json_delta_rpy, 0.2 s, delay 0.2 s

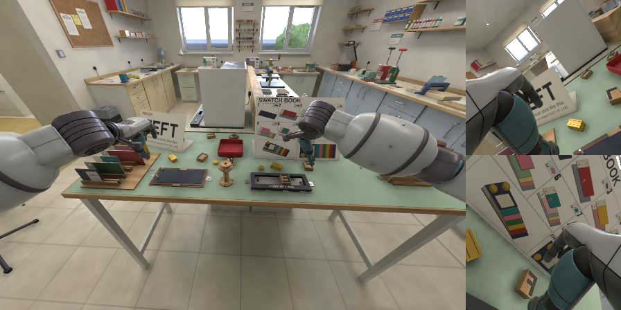R 749 -405 76, -8 -38 -92, 98 -22 1, 50, tips 21 10 153, 22 105 154, 9 54 93. L 785 248 154, 43 2 -90, -89 17 -42, 49, tips 22 -10 153, 22 -105 154, 8 -55 93. Camera 238 -11 476, 80 -10 -59, -12 -99 0

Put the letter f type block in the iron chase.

{"right": {"position": {"x": -0.1, "y": -2.4, "z": -4.7}, "grip": 0.36, "thumb": {"thumb_x": 0.2, "thumb_y": 6.0, "thumb_z": 0.0}, "index": {"index_x": 0.0, "index_y": -5.1, "index_z": 0.0}}, "left": {"position": {"x": 0.0, "y": 0.1, "z": 0.0}}}
